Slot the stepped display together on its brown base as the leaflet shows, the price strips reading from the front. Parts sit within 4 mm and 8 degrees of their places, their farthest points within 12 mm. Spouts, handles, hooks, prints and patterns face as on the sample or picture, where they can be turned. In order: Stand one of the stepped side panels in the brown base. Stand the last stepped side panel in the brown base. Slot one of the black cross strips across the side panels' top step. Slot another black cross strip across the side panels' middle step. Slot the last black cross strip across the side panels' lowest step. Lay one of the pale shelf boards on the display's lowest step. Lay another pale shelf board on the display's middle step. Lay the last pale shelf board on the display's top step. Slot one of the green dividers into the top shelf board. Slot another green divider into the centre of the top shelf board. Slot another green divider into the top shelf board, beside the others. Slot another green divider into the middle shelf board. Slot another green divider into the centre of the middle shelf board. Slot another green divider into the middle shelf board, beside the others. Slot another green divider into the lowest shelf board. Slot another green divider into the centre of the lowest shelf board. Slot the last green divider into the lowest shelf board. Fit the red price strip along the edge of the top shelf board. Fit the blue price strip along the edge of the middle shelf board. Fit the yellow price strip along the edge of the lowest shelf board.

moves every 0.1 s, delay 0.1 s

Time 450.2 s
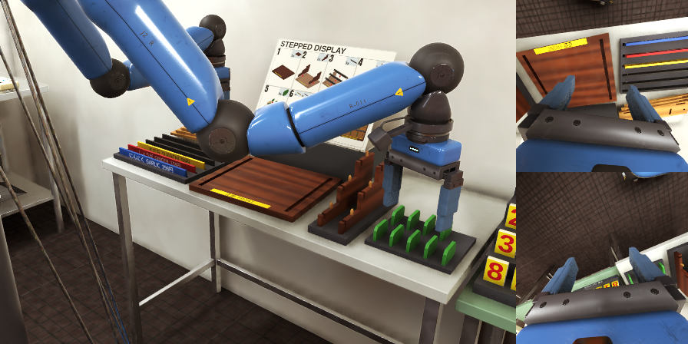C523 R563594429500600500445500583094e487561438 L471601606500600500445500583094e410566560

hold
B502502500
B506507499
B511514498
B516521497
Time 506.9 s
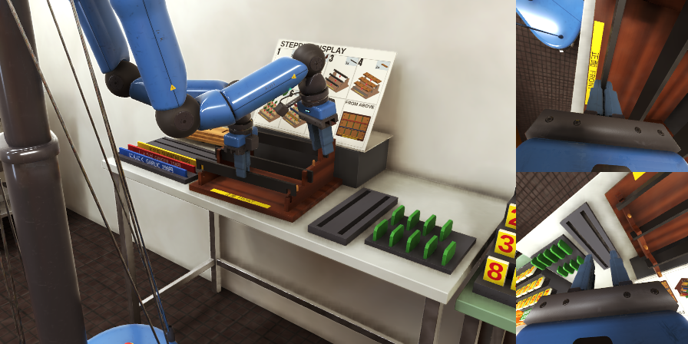C523 R542608544521597512450500587030e458575510 L491638574504600506558493581007e411573589

L501504500
L500504500
L499503500
L499503500
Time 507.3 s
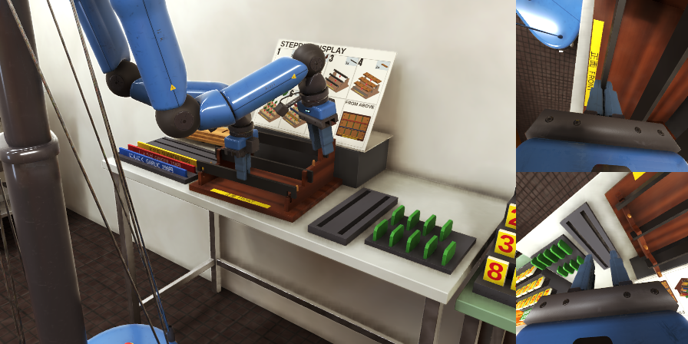C523 R542608544521597512450500587030e458575510 L492640574504600506558492581007e412573588

hold
hold
hold
L499503500
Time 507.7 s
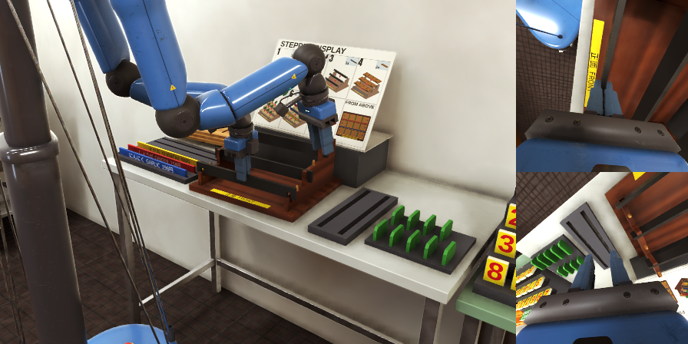C523 R542608544521597512450500587030e458575510 L492640574504600506558492581007e412573588

L500506500
L500507500
L499506500
L498504499
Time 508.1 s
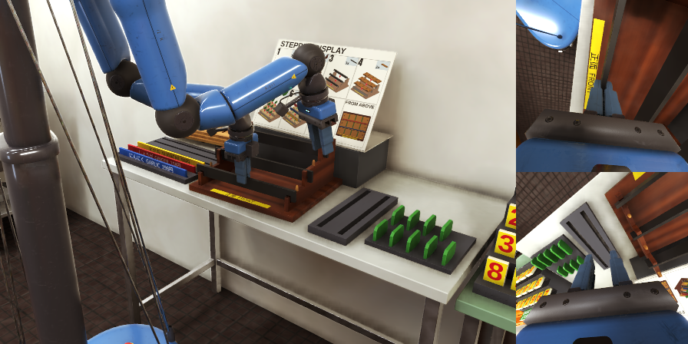C523 R542608544521597512450500587030e458575510 L492643574504600506558492581007e412573588

L497502497
L497501497
L497501496
L497501497
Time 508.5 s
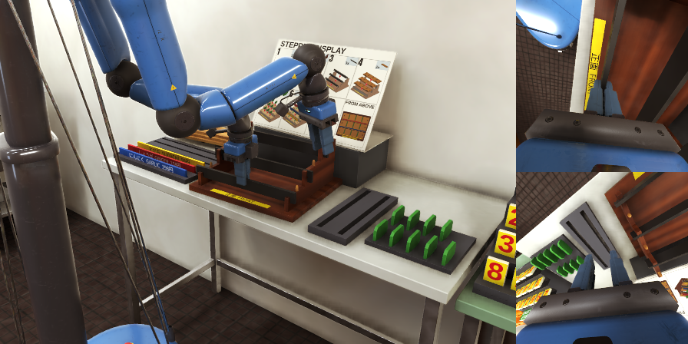C523 R542608544521597512450500587030e458575510 L491644574505600507558492581007e412573588

L498502498
L499503499
L499504500
hold
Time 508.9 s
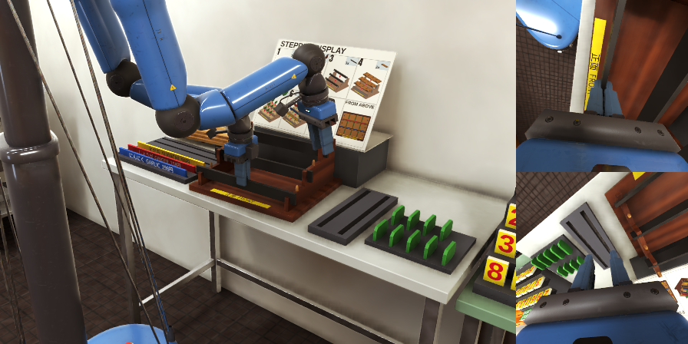C523 R542608544521597512450500587030e458575510 L491644574504600507558492581007e412573588

L499503500
hold
hold
L499504500497500502500
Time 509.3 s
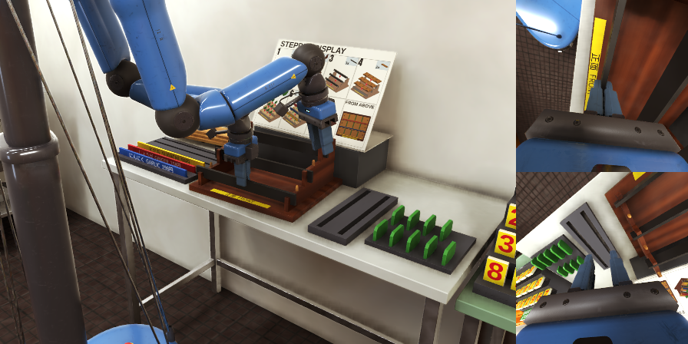C523 R542608544521597512450500587030e458575510 L491644574505600507558492581007e412573588

L499506500495500504500
L499508500496500504500
L499511501497500503500
L499511501
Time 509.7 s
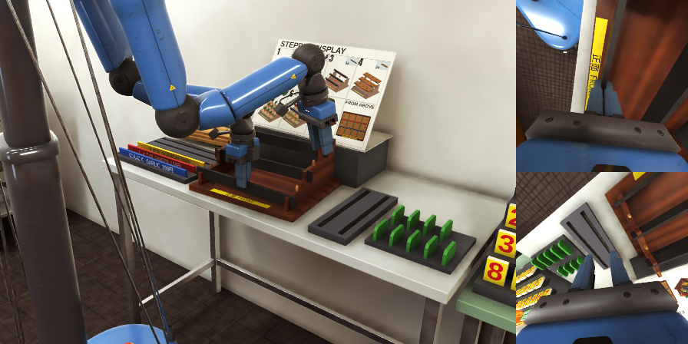C523 R542608544521597512450500587030e458575510 L491646574500600501558499582007e414572589

L499509500
L499506500
hold
hold
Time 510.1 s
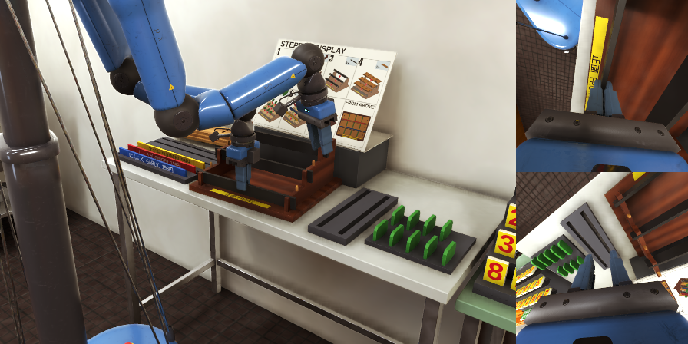C523 R541608544521597512450500587030e458575510 L491648574500600500558500582007e415572589

hold
L499504500
L499502500500500500519
L499501500
hold
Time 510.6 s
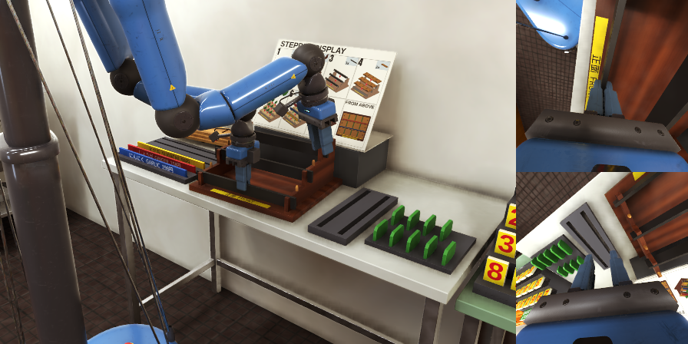C523 R542608544521597512450500587030e458575510 L491648574500600500558500582007e414572589

hold
hold
hold
hold
hold
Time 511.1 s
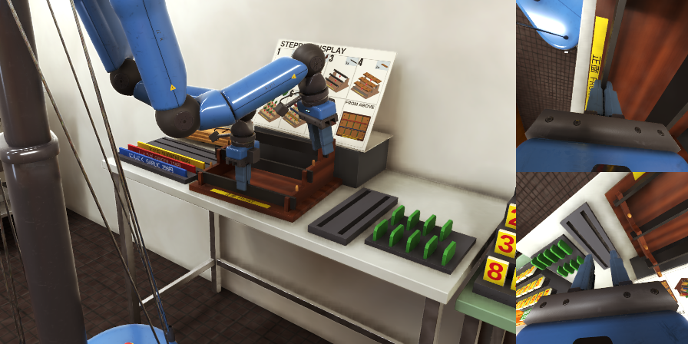C523 R542608544521597512450500587030e458575510 L491648574500600500558500582011e415572589

hold
hold
L501498500
L500490500
L500481500
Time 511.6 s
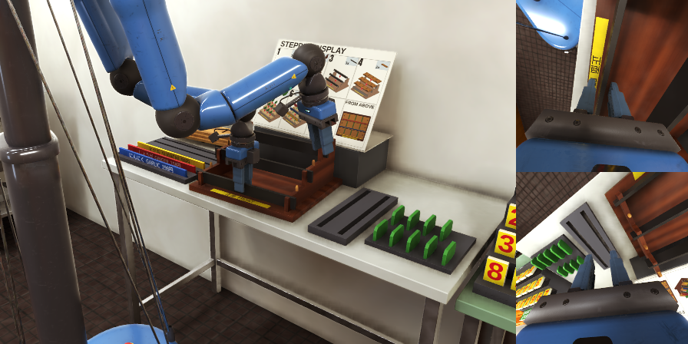C523 R542608544521597512450500587030e458575510 L491648574500600500558500582026e414572589

L500472500
L499468501
L491474507
L482484513
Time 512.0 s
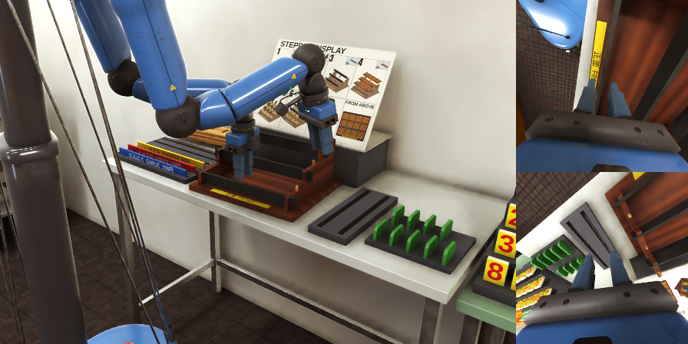C523 R542608544521597512450500587030e458575510 L491637574501600500558500582026e412573589

L472493522
L463499529500499501500
L460501533
L460501534500499500500
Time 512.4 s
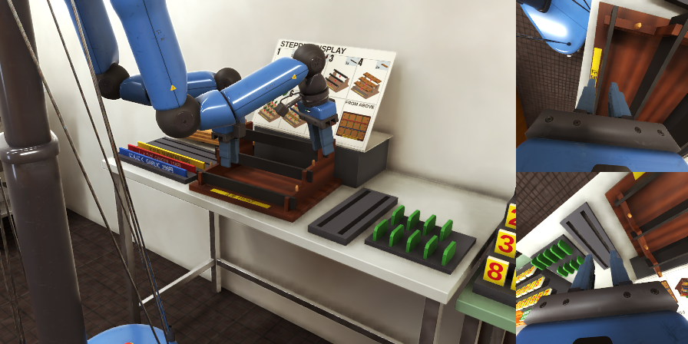C523 R542608544521597512450500587030e458575510 L477632584500600500557500582026e395577594

L464501538
L470501542501499500500
L479502547
L488503550501499501540
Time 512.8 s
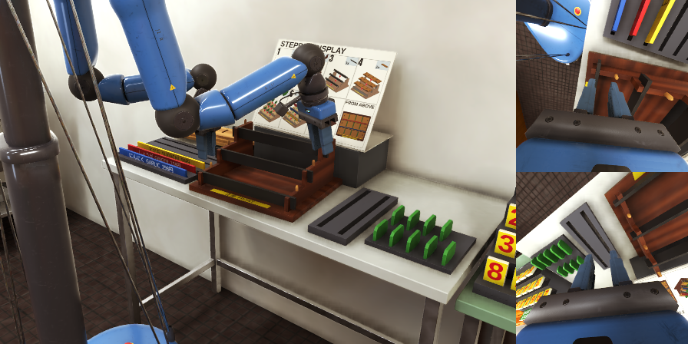C523 R542608544521597512450500587030e458575510 L461633601501600500556500583026e381577595

L497503552500499501540
L504503553500499500540
L509504553501500500540
L511504552501500500540
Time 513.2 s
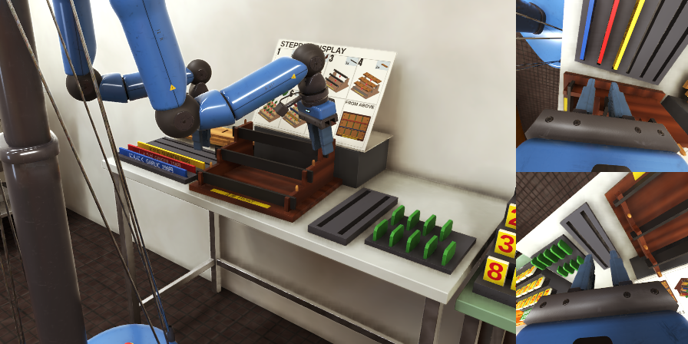C523 R542608544521597512450500587030e458575510 L459634624500600499555501584041e386577596

L512503552501499500540
L512503553501499500531
L512503553
L512503553
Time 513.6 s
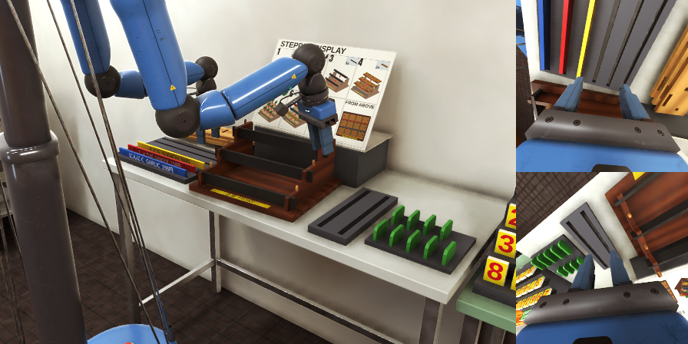C523 R542608544521597512450500587030e458575510 L463636647500600499554500584080e398576604

L513503553
L512503553
L512503552
L511503551501499500500
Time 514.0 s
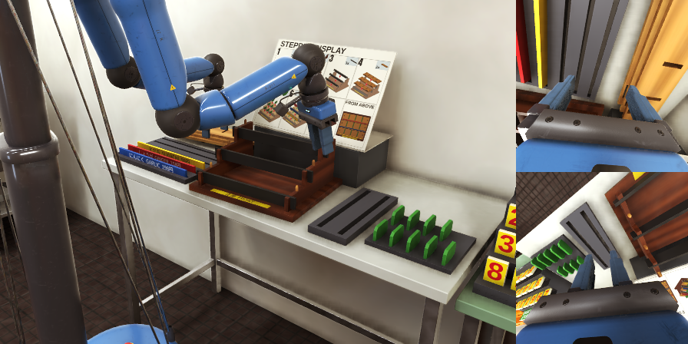C523 R542608544521597512450500587030e458575510 L467637670500600499554501584094e410570619

L511502549
L510502544
L508503536
L506504528
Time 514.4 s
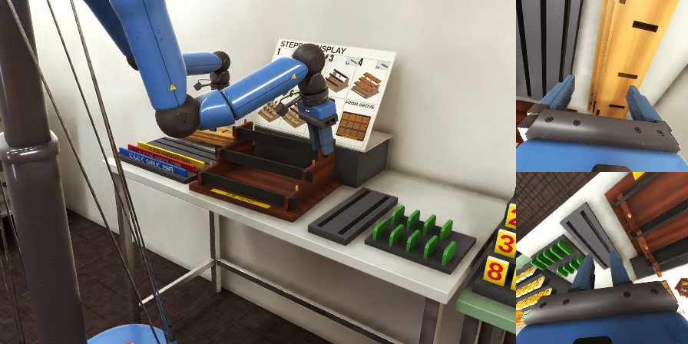C523 R542608544521597512450500587030e458575510 L471639691500600500554500584094e420560635

L503506517
L501508508
L501507502
L501504500
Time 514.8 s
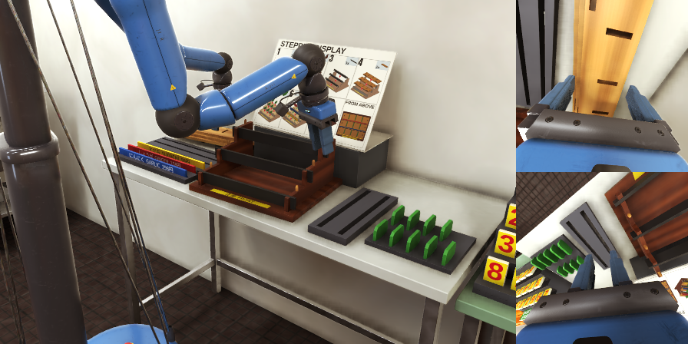C523 R542608544521597512450500587030e458575510 L472642698500600500554500584094e424554641

hold
L500501500
hold
hold
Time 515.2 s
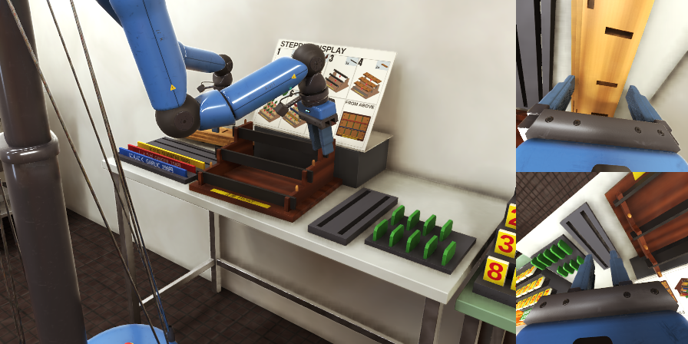C523 R542608544521597512450500587030e458575510 L472643698500600500554500584094e424554642

L499505500
L499510500
L500510500
L500509500
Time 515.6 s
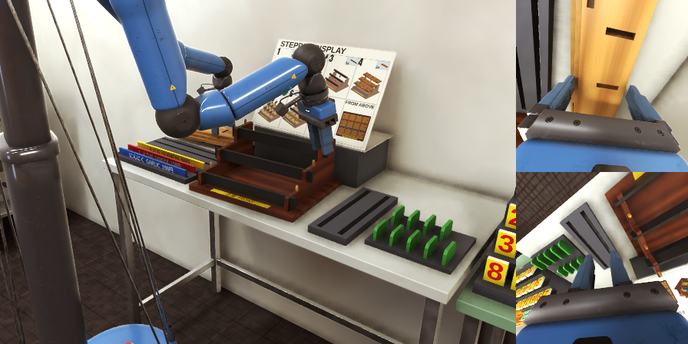C523 R542608544521597512450500587030e458575510 L472646698500600500554500584094e426551644

hold
hold
hold
L499500500500500500460
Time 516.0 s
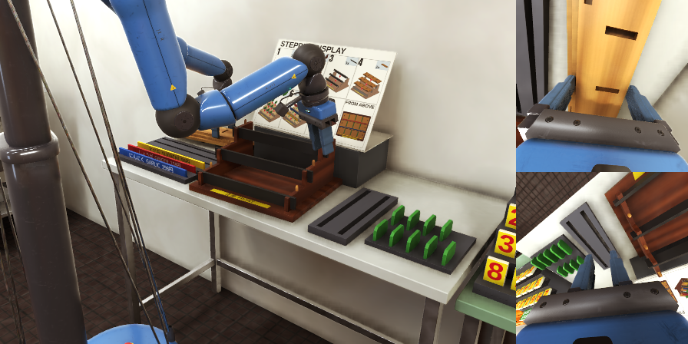C523 R542608544521597512450500587030e458575510 L472648698500600500554500584094e427550645

L500500500500500500460
L500500500500500500460
hold
hold
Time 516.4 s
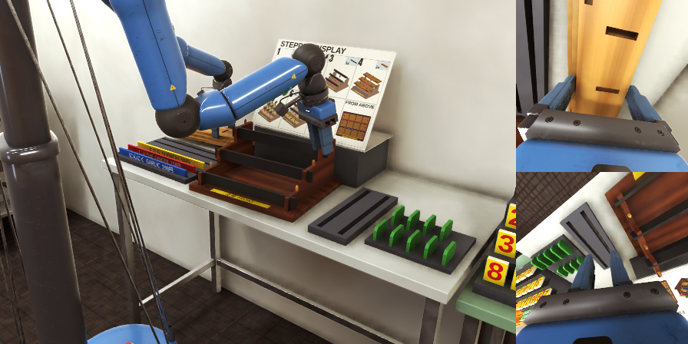C523 R542608544521597512450500587030e458575510 L472648698500600500554500584090e427549645

L500499500500500500490
L500498500500500500490
L498491501500500500490
L494484501
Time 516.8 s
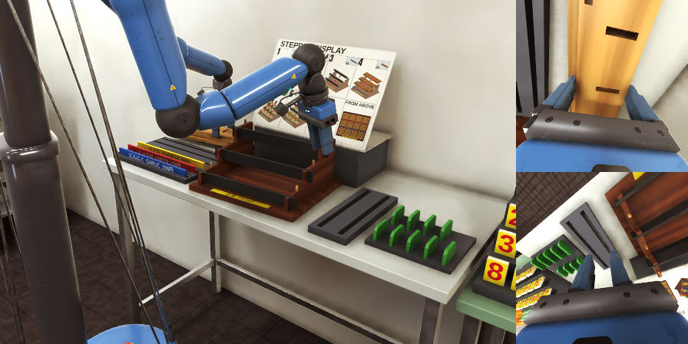C523 R542608544521597512450500587030e458575510 L472647698500600500554500584087e425551644

L487484493
L482486484501500499500
L477489474
L472491465501501499500
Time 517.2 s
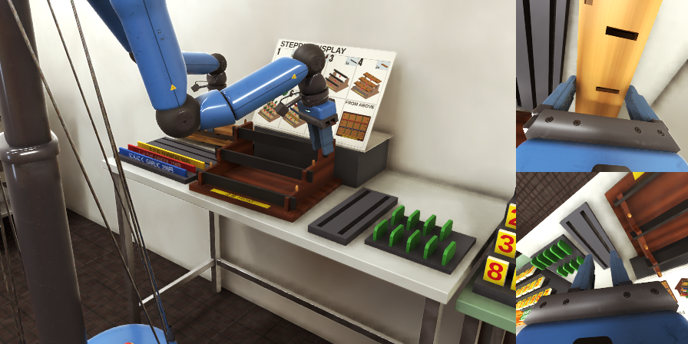C523 R542608544521597512450500587030e458575510 L464640692501600501554498584087e414565631

L469493460502501499500
L468494459
L468494459501501499500
L468495458501501499500
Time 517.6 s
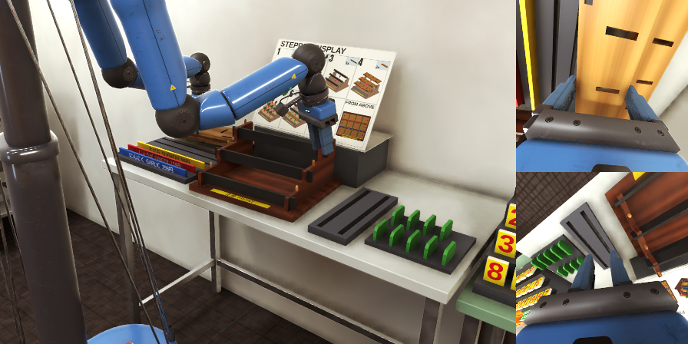C523 R542608544521597512450500587030e458575510 L451637673503600504555495583087e398575610

L468495458501501499500
L468494459502501499500
L468493459502501499500
L468493459501501499500
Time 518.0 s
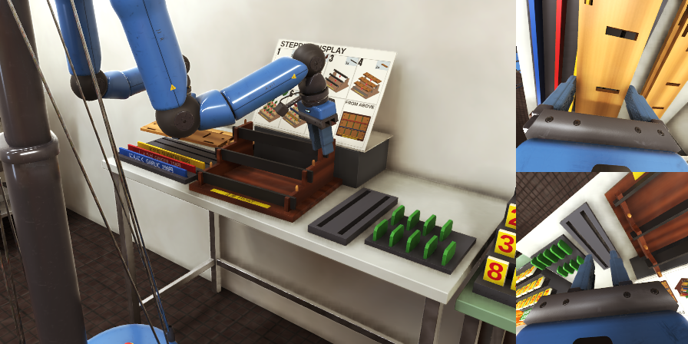C523 R542608544521597512450500587030e458575510 L440635657504600507556492583087e385577596

L468494459501501499500
L469494459501501499500
L476495457501501499500
L487496455501501499500
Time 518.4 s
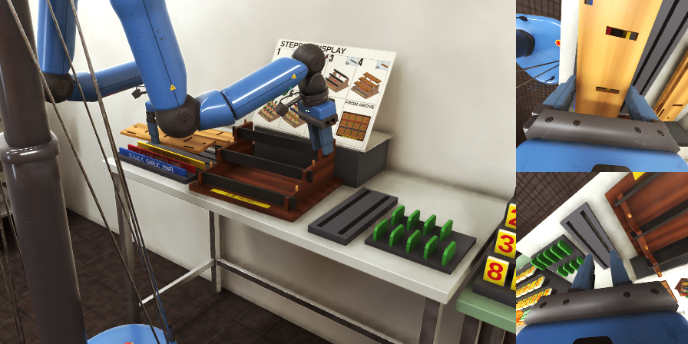C523 R542608544521597512450500587030e458575510 L426632635506599509557489581087e363573576

L506497457
L525499461
L538501465
L543502466
